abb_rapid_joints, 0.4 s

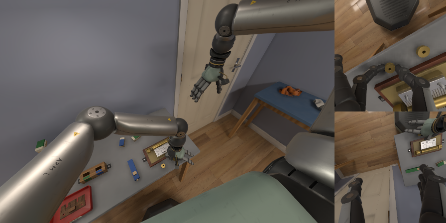R joints -29 136 31 103 -73 36 42, 502 -379 351, 0 0 -100, 0 100 0, 126, tips 0 -75 145, 23 74 147, 0 74 147, -23 74 147. L joints 85 -19 -114 82 -67 -2 77, 367 -163 19, 0 0 -100, 41 91 0, 20, tips 0 19 145, 23 -101 130, 0 -19 147, -23 -102 130. Torso joints 787. Base. Camera 131 -30 696, 66 -23 -71, -34 -94 0
T_ROB_R: MoveAbsJ [-28.8,135.5,30.8,102.9,-73.0,35.9,42.1], vmax, fine, tool0;
T_ROB_R: g_MoveTo 126.1;
T_ROB_R: Set_thumb [0.0,-75.3,145.1];
T_ROB_R: Set_index [23.0,73.6,146.7];
T_ROB_R: Set_middle [0.0,73.6,146.7];
T_ROB_R: Set_ring [-23.0,73.6,146.7];
T_ROB_L: MoveAbsJ [84.9,-18.7,-114.1,81.5,-67.3,-1.6,76.6], vmax, fine, tool0;
T_ROB_L: g_MoveTo 19.8;
T_ROB_L: Set_thumb [0.0,18.9,145.4];
T_ROB_L: Set_index [23.0,-100.9,130.2];
T_ROB_L: Set_middle [0.0,-18.6,146.6];
T_ROB_L: Set_ring [-23.0,-102.3,129.5];
Set_torso [787.5];
Set_base [0.0,0.0,0.0];

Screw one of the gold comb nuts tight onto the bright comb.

T_ROB_L: g_MoveTo 2.8;
T_ROB_L: Set_thumb [0.0,3.2,138.6];
T_ROB_L: Set_index [23.0,-90.8,138.3];
T_ROB_L: Set_middle [0.0,5.0,136.4];
T_ROB_L: Set_ring [-23.0,-90.8,138.1];
Set_base [0.2,-0.1,0.0];
